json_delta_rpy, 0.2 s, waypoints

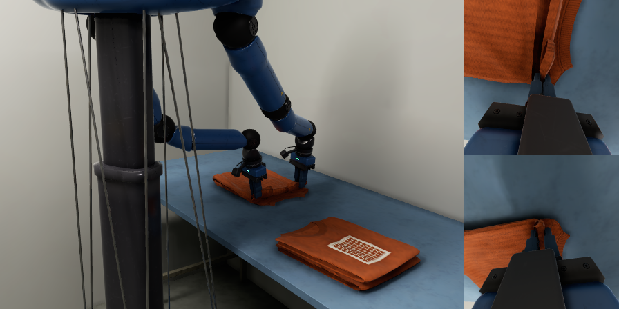R 647 -245 838, 4 7 -100, -50 -87 -8, 16. L 456 -137 838, 23 -5 -97, -50 -87 -7, 7. Base. Camera -1086 -759 1435, 87 41 -26, 43 -90 1

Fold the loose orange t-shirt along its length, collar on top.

{"right": {"position": {"x": -1.4, "y": -1.9, "z": -0.3}, "rotation": {"roll": -1.3, "pitch": 0.6, "yaw": 0.0}, "grip": 0.25}, "left": {"position": {"x": -1.5, "y": -2.7, "z": -0.2}, "rotation": {"roll": -1.3, "pitch": 0.6, "yaw": 0.0}, "grip": 0.25}, "base": {"forward": 0.0, "left": -0.1, "turn_left": 0.0}}
